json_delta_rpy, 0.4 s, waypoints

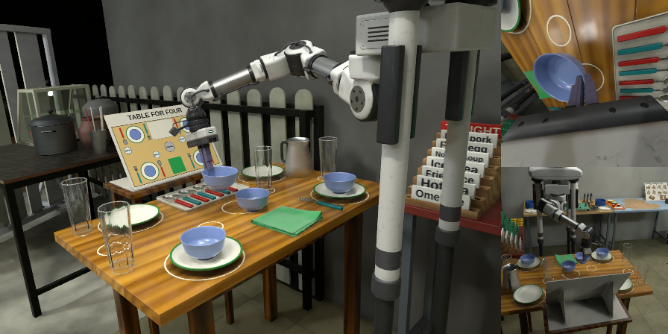R 755 123 890, -26 0 -97, 97 2 -26, 4. Base. Camera -231 838 1216, 71 -65 -27, -68 -73 -5

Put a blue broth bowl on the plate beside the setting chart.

{"arm": {"position": {"x": 70.5, "y": 91.5, "z": -6.8}, "rotation": {"roll": 0.2, "pitch": 0.1, "yaw": -50.0}, "grip": 0.00}, "base": {"forward": 0.0, "left": 0.1, "turn_left": 0.0}}
